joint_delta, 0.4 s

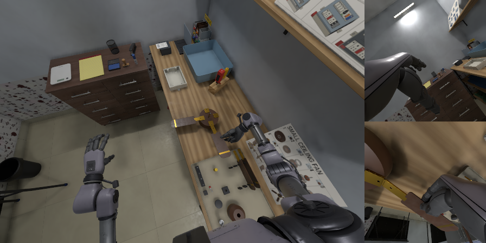R joints 4 33 73 74 -98 90, 359 -353 104, 2 98 -20, -28 -19 -94, 0, tips 15 40 124, 21 52 126, 5 52 125, -12 43 55, -28 40 51. L joints -25 17 131 12 -23 4, 448 280 328, 70 -12 -71, -70 12 -71, 96, tips 15 12 123, 26 -105 124, 5 -106 125, -16 -106 122, -40 -102 103. Torso joints 625. Base. Head -18 66. Camera 217 -18 915, 39 -13 -91, -31 -95 0

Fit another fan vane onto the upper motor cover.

R453506524515594439500t506536479i498477488m500483490r500500500l500499501 L500500500500500499500t500500500i500500500m500500500 B500500500 E501500
